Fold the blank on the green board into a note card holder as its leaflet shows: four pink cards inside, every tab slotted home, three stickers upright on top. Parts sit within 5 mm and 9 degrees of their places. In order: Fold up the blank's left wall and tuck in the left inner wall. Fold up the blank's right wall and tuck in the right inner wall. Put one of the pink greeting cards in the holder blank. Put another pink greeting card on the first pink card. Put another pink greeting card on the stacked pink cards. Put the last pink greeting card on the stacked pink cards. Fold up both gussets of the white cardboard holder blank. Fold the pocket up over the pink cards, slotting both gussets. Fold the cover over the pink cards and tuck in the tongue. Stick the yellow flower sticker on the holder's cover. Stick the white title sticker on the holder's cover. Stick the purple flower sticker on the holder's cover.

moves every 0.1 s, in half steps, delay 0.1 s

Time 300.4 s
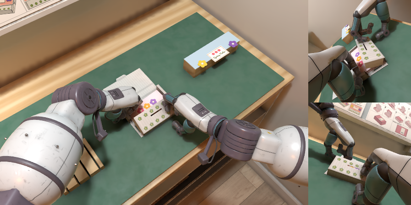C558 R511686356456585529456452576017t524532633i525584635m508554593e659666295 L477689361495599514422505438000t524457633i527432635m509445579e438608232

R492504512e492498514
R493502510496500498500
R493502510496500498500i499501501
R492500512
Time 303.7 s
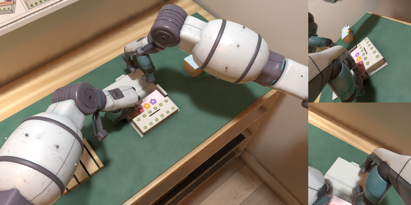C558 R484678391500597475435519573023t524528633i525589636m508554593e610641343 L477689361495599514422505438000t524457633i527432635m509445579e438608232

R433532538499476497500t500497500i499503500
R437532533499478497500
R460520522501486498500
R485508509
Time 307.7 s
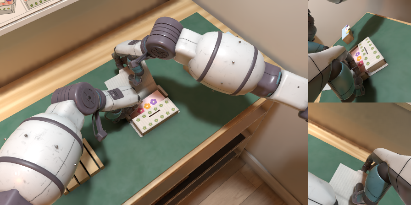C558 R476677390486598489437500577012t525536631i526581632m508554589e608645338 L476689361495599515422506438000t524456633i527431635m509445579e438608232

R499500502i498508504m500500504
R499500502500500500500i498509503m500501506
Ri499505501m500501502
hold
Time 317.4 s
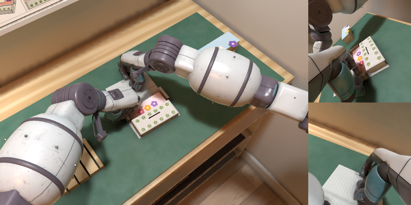C558 R476691394480597490444497583004t524542632i527577634m508555586e608649333 L476690360495599515422506438000t524457632i527432635m509445579e438608232

Rt500504499i500496499
R499502502t500504499i500496499m500500498
Rt501504499i501496499m500500498
Rt499496503i499503503m500500508
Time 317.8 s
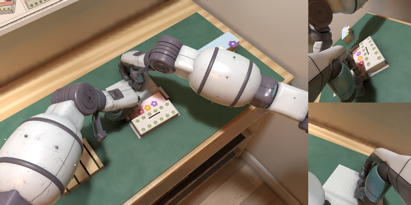C558 R476692394480597490444497583000t524546631i527572633m509555585e608649333 L476690360495599515422506438000t524457632i527432635m509445579e438608232

Ri499505504
R499502502502500501500t499494503i498507504
R499502502518500513500t500496501i499506502
R499498502535500524500i499504502
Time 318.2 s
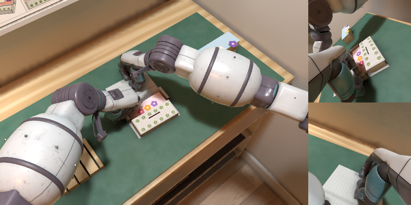C558 R476691394479597491444496583001t524543633i527574635m509554593e608649333 L476690360495599515422506438000t524457632i527432635m509445579e438608232

R500496500536498523500t500495501i499506501
R497494503526498516500t500497501i500503501
R493498506510500507500t500493501i500503499
R492502508499502502500t500497500i501498499
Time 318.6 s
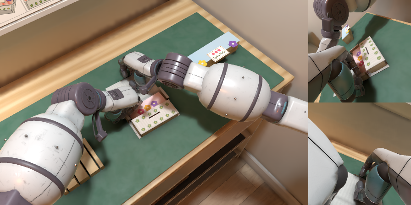C558 R475689395466593511446470579009t524539634i526581637m509555593e616656326 L476690360495599515422506438000t524457632i527432635m509445579e438608232

R491504509496500498500t500493500i500501498
R494502508493500495500t500496500i500500499
R496496514486502487500t500493499i499504499
R496488518477502479500t500495500i500502500
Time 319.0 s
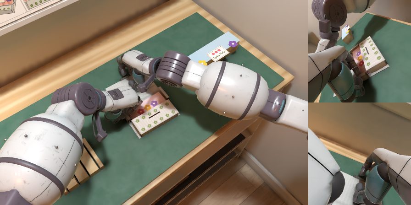C558 R474689397467594509446473579014t524533633i526581635m509555593e614654328 L476690360495599515422506438000t524457632i527432635m509445579e438608232

R497480521470500474500t500494500i499505500
R499482517465500471500t500499500e443442554
R502482516463500470500t500499500i499506500
R502482514463500470500
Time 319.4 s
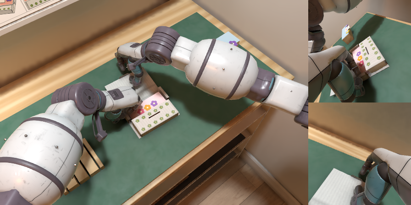C558 R475686399484598489444500583023t524527633i525586635m509555593e604645337 L476690361495599515422506438000t524457632i527432635m509445579e438608232

R500488509476500481500
R498494504491500491500
hold
hold
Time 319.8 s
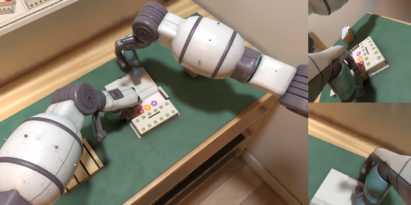C558 R476684400498596472445523581024t524527633i525590635m509555593e594637343 L476690361495599515422506438000t524457632i527432635m509445579e438608232

hold
hold
L501506498
L501502498t502490496i501508496
Lt501497499i501503499
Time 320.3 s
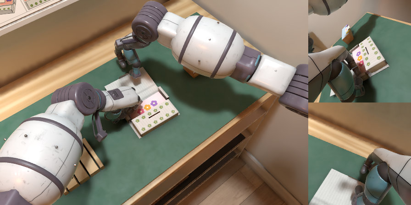C558 R476683400498596472446522581024t524527633i525590635m509555593e594637343 L476689360495599515422506438000t524457633i527432635m509445579e438608232

Lt500501500i500500499
Li500499500
Lt500501500
Lt500501500i500499500
Lt500503500i499497500
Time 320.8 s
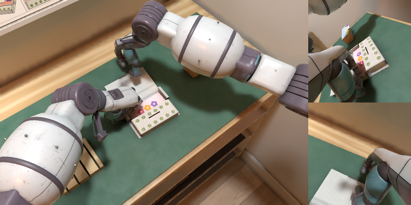C558 R476683401498596472446522581024t524527633i525590635m509555593e594637343 L476689360495599514422505438001t524459633i527431635m509445579e437608232

Lt501508500i499490500m500501504
Lt500510501i498486500m500500507
Lt500505500i498486500m500499509
Lt500500501i499490500m500500508
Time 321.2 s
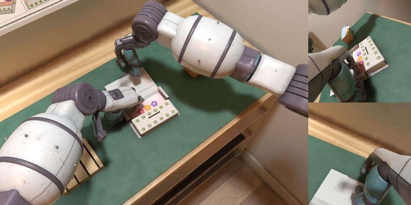C558 R476683401498596472446522581024t524527633i525590635m509555593e594637343 L476690360495599514422505438011t524465633i526422634m509445582e437608232

Lt500497500m500500506
Li500502501m500501505
Li500505501
Li500506501
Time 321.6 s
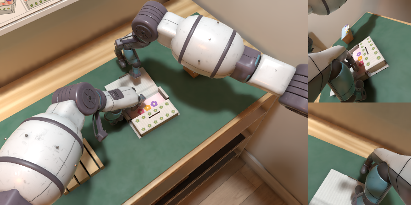C558 R476683401498596472446522581024t524527633i525590635m509555593e594637343 L476690360495599514422505438014t524465633i525414635m509445592e437608232

L500502500i500505500
Li500503500
Li500502500
hold
hold
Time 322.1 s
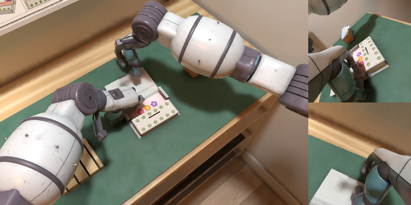C558 R476683401498596472446522581024t524527633i525590635m509555593e594637343 L477689360495599514422505438011t524464633i526420635m509446593e437608232

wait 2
Li500499500
hold
L500486500
L503462499i500500501e488476497
L513454490503502497500
L526468476507506494500t500497499i500503499m500500499
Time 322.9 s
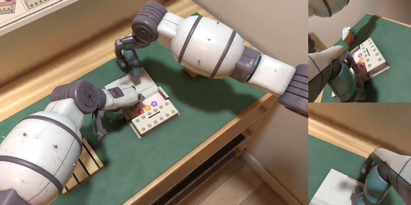C558 R476683401498596472446523581024t524527633i525590635m509555593e594637343 L477686360495599514422505438011t524464633i526420635m509446593e436606232

L539490462510510491500t500498500i500502500m500500501
L546496459516512489500t500496500i500504500
L549498458516512488500i500504500m500500501e497524448
L550502457516514489500t500497500
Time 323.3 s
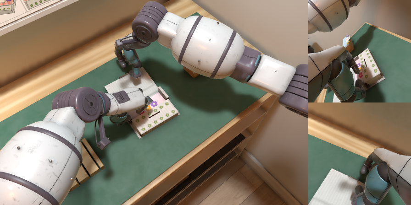C558 R476683400498596472446523581024t524527633i525590635m509555593e594637343 L485681354501597523419514444008t524462633i526422635m509446593e434607223

L536502468510510491500t500497500
L517502486504504495500t501500500
Lt501498499i501504499m500500498
Lt500499500i500501500m499500500
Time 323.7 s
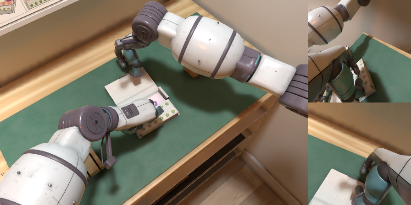C558 R476683400498596472445522581024t524527633i525590635m509555593e594637343 L492681348508595530416523451003t524459633i527425635m509446593e434611216

Li500501500
Lt500495498i501504498m500500498
L500502500t500499500i500499500m501500500
L500514500
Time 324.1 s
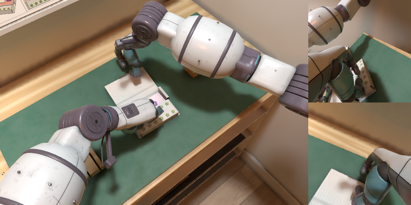C558 R476683401498596472446523581024t524527633i525590635m509555593e594637343 L493681348509595530416523451000t524457633i527428635m508446592e434611216

L500526500m500500502
L501530498
L500526500
L498516499
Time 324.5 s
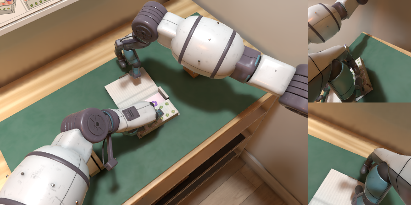C558 R476683400498596472446523581024t524527633i525590635m509555593e594637343 L493685348509595530416523451000t524457633i527426635m509446593e436614216

hold
Lt500503503
hold
R499502502 Lt501504504
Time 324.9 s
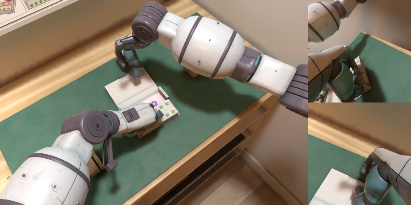C558 R476683400498596472446522581024t524527633i525590635m509555593e594637343 L492686348508595530416523451000t524455631i527426635m509446593e436614216

R502512496498500499500
R503522493496500498500 Lt501505505
R504528491496500498500
R506524492496500498500 Lt501506505
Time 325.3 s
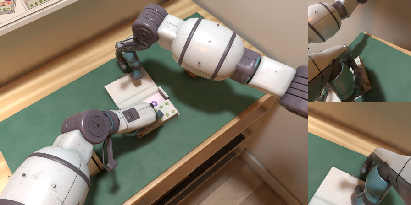C558 R476686399499596471446524580024t524527633i525590635m509555593e594637342 L492686348508595530416523451000t524455631i527426635m509446593e436614216

R508516486 Lt500506505
R511506485 Lt500507505
R510500487
R506494492 Lt500507505
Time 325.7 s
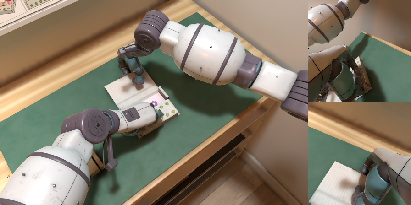C558 R478689396499595469446525580024t524527633i525590635m509555593e596640341 L493686348508595529416523451000t524455632i527426635m509446593e436614216

R505488493502500501500
R506486492504500500500 Lt501507505
R508482486507498499500 Lt501508505
R508480486509498500500i500499500 Lt500508505
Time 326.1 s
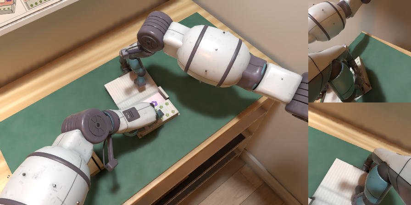C558 R480687394499596471446524581025t524527633i525590635m509555593e599641340 L493686348508595529416523451000t524456633i527426635m509446593e436614216

R504490491
R502498496i500497499 Lt500508505
Lt500508505
Ri501496499m500499499 Lt500509505
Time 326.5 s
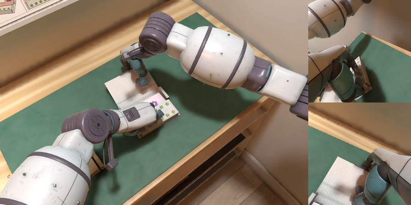C558 R481684392499597475445520581026t524527633i524591636m509555593e602642340 L493686348508595529416522450000t524456633i527426635m509446593e436614216

R501500498i500501500
R502486496504498502500t500504499i500497499m500499498
R505472493507498503500t501507498i501494498m500499496
R511460485512498508500t501511497i502489497
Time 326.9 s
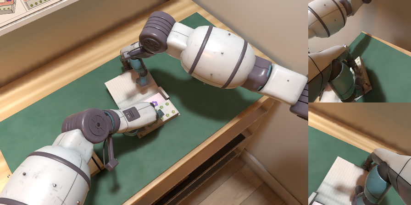C558 R481683392499597476445519581025t524528633i524592636m509554592e602642340 L493686348508595529416522450000t524456633i527426635m509446593e436614216

R518454475515500511500m500500496e551510499
R529452460518500513500t500506499i501493498m500500496 Lt500510506
R537452446518500513500t500502500i500497499m500500496
R543464438509500509500t500501500i500498499m500500496 Lt499510506
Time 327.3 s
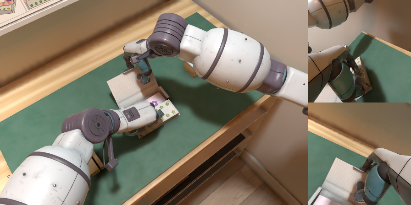C558 R485673387492599488444506582010t525538630i526583634m509554587e613644340 L493685348508595529416523450000t525457633i527426635m509446593e436614216

R543476438t500499500i500500499m500500496
R538490445t500500499i500499500m500500496
R534502452497500497500t500498500i500501500m500500496 Lt499509505
R529508460489500491500t500501500i500498500m500501497
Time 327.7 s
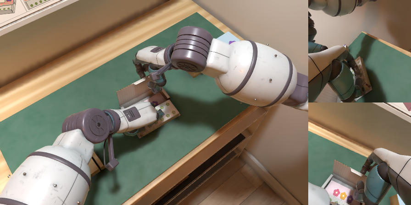C558 R495667373488599493444499583009t525539630i526582633m509554582e625649335 L493685348508595529416522450001t524457634i527426635m509446593e436614216

R523512464478500486500t500500501i500500499m500501497e497496507
R517516471473498482500t500501500i500498499m500502499
R516524474471498481500t500499500i500499500m500502498 Lt499509504
R513528482470500480500t500504500i501494499m500501500
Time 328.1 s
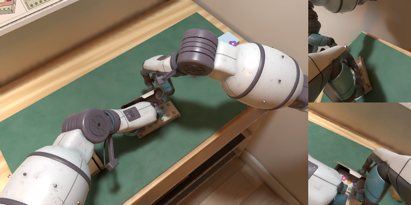C558 R501669365496598481444514582009t525539631i526582633m509555578e626649335 L493685348508595529416522450001t524457634i527426635m509446593e436614216

R508532486469500477500t500502501i500497500m500500503
R502530496469500477500i500499501m500499505
R497528503470500478500t500501501i500500501m500499505
R490520513479500484500t500502500i500499501m500499504
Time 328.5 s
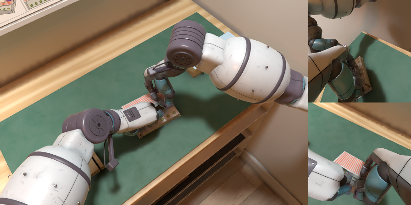C558 R504675361511591459448540575006t525541631i527578633m509556580e619648336 L493685348508595529416522450001t524457633i527426635m509446593e436614216

R483512523487500490500t500503499i500498500
R482508527490500493500t500504499i500497500
R483508528492500494500t499496502i499501503m500501508
R482510525
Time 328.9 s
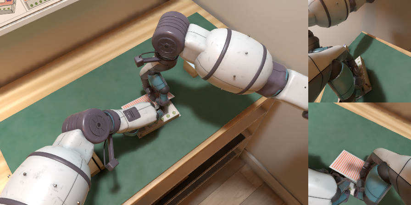C558 R501677364519583448452554569001t525544631i527576633m509555584e610645339 L493685348508595529416522450001t524457633i527426635m509446593e436614216

R483510523t499494502i499504503m500500507
R487510520i499504502m500500502
R487508520504500502500m500499501
R486510516515500511500t500498500i499505501
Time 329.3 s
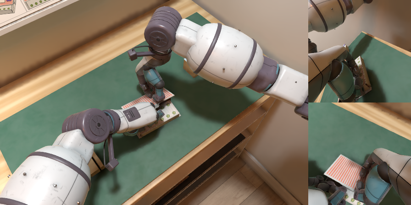C558 R498679368520582447453556568007t524538633i526577635m509555592e605643340 L493685348508595529416522450001t524457633i527426635m509446593e436614216

R488514512529500519500t500499500
R491516509536500523500t500496501i499504500
R491514509533500524500t500498501i500500499
R492510508521500516500t500494501i500502499
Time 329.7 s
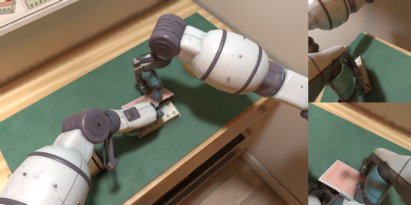C558 R495681372510592462448538576012t524537633i525582636m509554593e611646338 L493686348508595529416522450001t524457633i527426635m509446593e436614216

R494506508t500496500i500500499
R493502510503500503500t501492501i500504499
R491502509503500503500t501496500i500501500
R494502508504500502500t501494500i500505500
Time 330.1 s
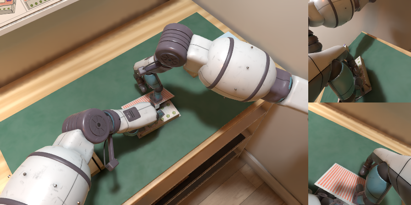C558 R494682374503596471445526579018t524531634i525584635m509554593e615647337 L493685348508595530416523450001t524457633i527426635m509446593e436614216

R494500508504500502500t501496499i500503500
R493500510503500503500t500493499i499506500
R491500509503502503500t500496499i499502500
R494500508504502502500t500494501i499505501 Lt500509505
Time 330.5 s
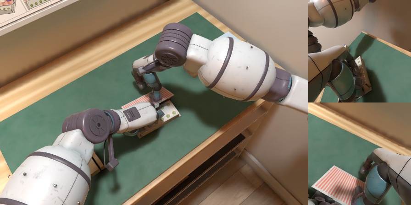C558 R492681376502596473444523580027t525524633i525589635m509554593e614647337 L493685348508595529416522450001t524457633i527426635m509446593e436614216

R492502508500500500500t498493508i498506507
R488508508487500490500t499492509i498505506
R482514505471500481500t499494508i498504506
R481516504465500476500t502495505
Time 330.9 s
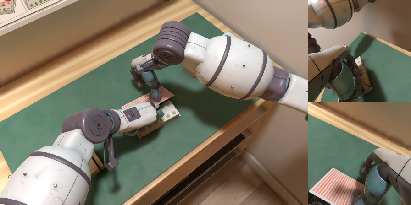C558 R491682377503595470446527580037t523517639i523596641m509554593e611646338 L493685348508595530416522450001t524458633i527426635m509446593e436614216

R483516503469500477500t502499503i500501502 Lt500508504
R488508501482500487500t500500502
Rt497503500
hold
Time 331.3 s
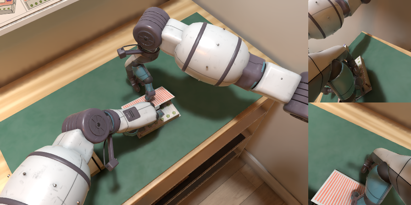C558 R488683377517585450451551571042t524514644i523597644m509554593e597640340 L493686348508595529416522450001t524457633i527426635m509446593e436614216

Rt497503499
Rt498503499
R499504502502500501500t499503499
R497504501509500504500t499503499e519504502
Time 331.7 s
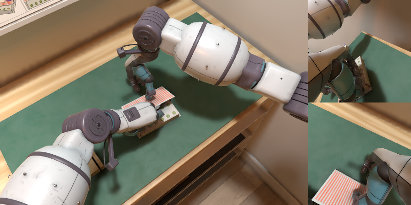C558 R489683377517585451451551571039t521517643i523597644m509554593e597640340 L493686348508595529416522450001t524457633i527426635m509446593e436614216

R499506502517500510500e531510499
R500508500520500513500t500502499
R500508500517500512500 Lt500508504
R500506500510500507500t501501499
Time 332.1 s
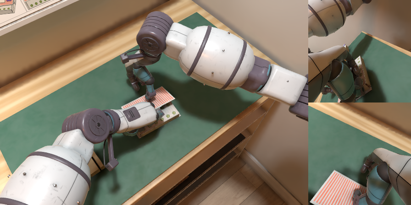C558 R488684378512591460449540576037t521519642i523597644m509554593e602642340 L493686348508595530416522450001t524457633i527426635m509446593e436614216

R497506501 Lt500507504
Rt501500500
hold
hold
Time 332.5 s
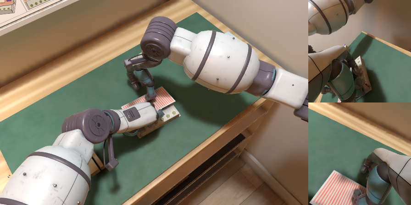C558 R488684378509593464448535577036t521520641i523597644m509554593e605643339 L493686348508595530416522450001t524457633i527426635m509446593e436614216

R497504503502500501500t502499501
R496504505
R495504507502500501500
R494506504504500502500 Lt500507504
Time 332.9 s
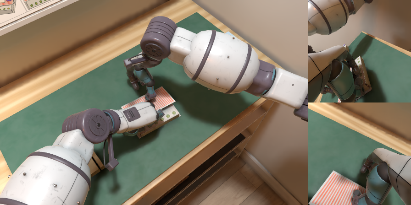C558 R488684378509593464447535578038t522518642i523597644m509554593e604643339 L493686348508595530416522450001t524457633i527426635m509446593e436614216

R495506502
hold
hold
R496504505 Lt500506504
R495504507t501502499
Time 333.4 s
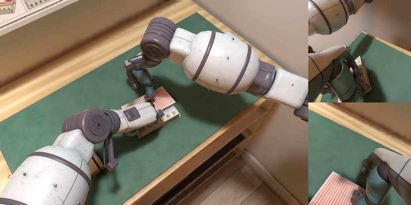C558 R488684379509594466447534578038t523517642i523597644m509554593e604643339 L493686348508595530416522450001t524457633i527426635m509446593e436614216

R495504507
R496504505
R497504503t500502500
Rt499501500
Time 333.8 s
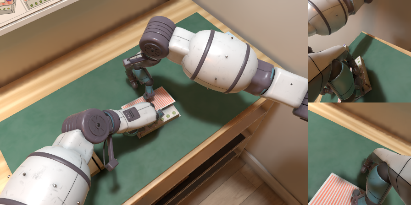C558 R487684380508594466447534578037t524519642i523597644m509554593e604643339 L493686348508595530416522450000t524457633i527426635m509446593e436614216

hold
Rt499501500
Rt499501500
R499506502
hold
R499508502
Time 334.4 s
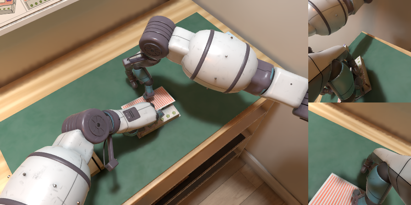C558 R487684380508594466447533578037t523519642i523597644m509554593e604643339 L493686348508595530416522451000t524457633i527426635m509446593e436614216

Rt498501500
R499508502
R499508502 Lt501507504
hold
